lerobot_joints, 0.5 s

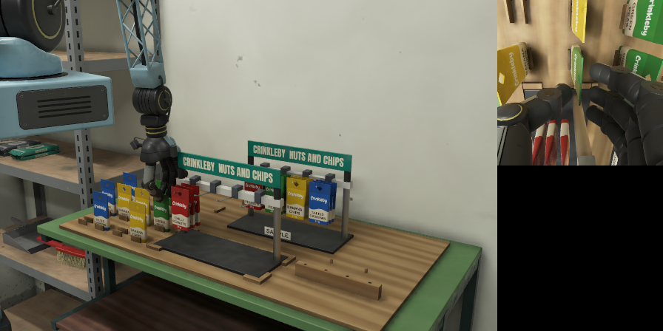R joints -43 59 -4 112 17 4 7, 528 367 133, 10 3 -99, 95 28 11, 17, tips 0 -21 176, 30 19 178, 0 19 179, -30 19 178. Torso joints 873. Camera -186 -925 614, 60 75 -26, 78 -62 0
{"j1.pos": -42.8, "j2.pos": 58.7, "j3.pos": -4.2, "j4.pos": 111.9, "j5.pos": 16.8, "j6.pos": 4.0, "j7.pos": 7.4, "grip.pos": 11, "thumb_x.pos": 0.0, "thumb_y.pos": -21.5, "thumb_z.pos": 175.8, "index_x.pos": 30.3, "index_y.pos": 19.3, "index_z.pos": 178.2, "middle_x.pos": 0.0, "middle_y.pos": 19.2, "middle_z.pos": 178.6, "ring_x.pos": -30.3, "ring_y.pos": 19.5, "ring_z.pos": 178.2, "t1.pos": 873.1}

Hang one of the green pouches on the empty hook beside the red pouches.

{"j1.pos": -42.7, "j2.pos": 58.7, "j3.pos": -4.2, "j4.pos": 112.0, "j5.pos": 16.8, "j6.pos": 3.9, "j7.pos": 7.3, "grip.pos": 4, "thumb_x.pos": 0.0, "thumb_y.pos": -16.5, "thumb_z.pos": 175.8, "index_x.pos": 30.3, "index_y.pos": 14.3, "index_z.pos": 178.2, "middle_x.pos": 0.0, "middle_y.pos": 13.2, "middle_z.pos": 178.6, "ring_x.pos": -30.3, "ring_y.pos": 14.5, "ring_z.pos": 178.2, "t1.pos": 873.1}
